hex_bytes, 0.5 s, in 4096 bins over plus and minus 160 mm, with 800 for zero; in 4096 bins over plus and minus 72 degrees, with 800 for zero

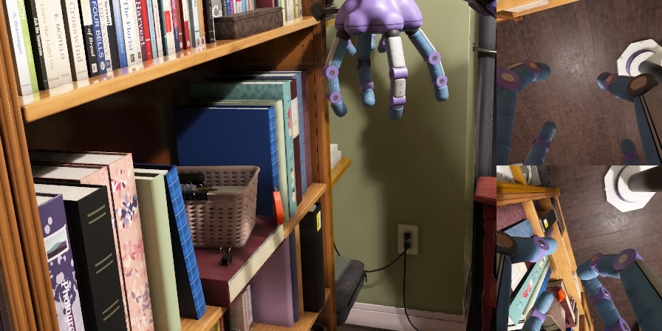R 308 190 1589, 0 100 0, 18 0 -98, 50, tips 0 -52 179, 9 0 167, 0 18 176, -70 0 179. L 201 211 1045, 0 100 0, -18 0 98, 92, tips 0 47 185, 64 0 185, 0 -64 185, -110 0 179. Camera 1426, -2 28 96, 100 7 0

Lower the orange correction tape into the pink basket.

78186C8737E37DE79CD3380080080073580373F7FE75C7B280080080088F78A84C83B84481DBA08007937C56DD8007C18009237C1800800800
